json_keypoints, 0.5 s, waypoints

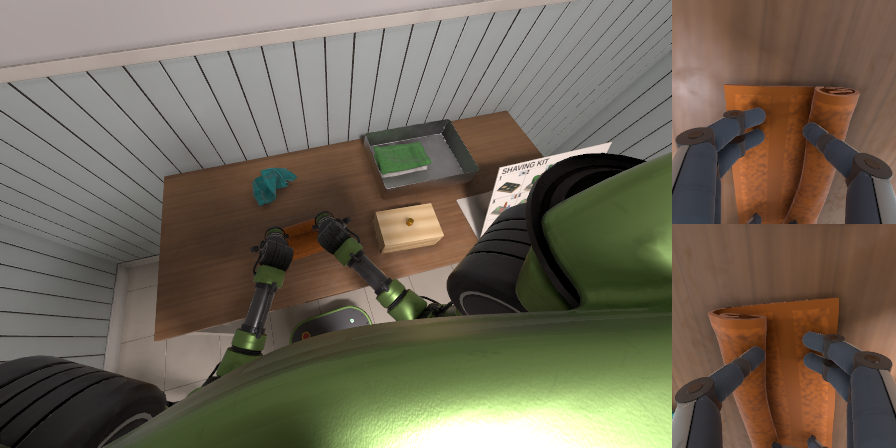R 448 -90 34, 18 1 -98, -98 -2 -18, 37, tips 0 -28 146, 12 27 147, -12 26 147. L 444 76 33, 17 0 -98, 98 2 18, 37, tips 0 28 146, 12 -26 147, -12 -27 147. Base. Camera 91 -19 875, 41 -13 -90, -31 -95 0
{"right": {"points": [426.5, -91.0, 152.5, 475.8, -89.7, 39.4, 419.7, -90.9, 29.3], "thumb": [0.0, -27.6, 145.6], "index": [11.5, 26.5, 146.8], "middle": [-11.5, 26.4, 146.8]}, "left": {"points": [422.6, 75.9, 151.3, 471.5, 77.1, 38.1, 415.6, 75.8, 28.2], "thumb": [0.0, 27.6, 145.8], "index": [11.5, -26.3, 146.7], "middle": [-11.5, -26.5, 146.7]}, "base": [0.0, 0.0, 0.000]}

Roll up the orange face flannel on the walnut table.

{"right": {"points": [445.1, -90.5, 168.2, 497.1, -89.4, 54.7, 429.6, -90.8, 44.4], "thumb": [0.0, -32.8, 145.6], "index": [11.5, 31.7, 146.8], "middle": [-11.5, 31.6, 146.8]}, "left": {"points": [441.4, 75.9, 167.6, 493.3, 77.2, 54.1, 425.7, 75.6, 43.8], "thumb": [0.0, 33.4, 145.8], "index": [11.5, -32.8, 146.7], "middle": [-11.5, -32.3, 146.8]}, "base": [-0.1, 0.1, 0.000]}
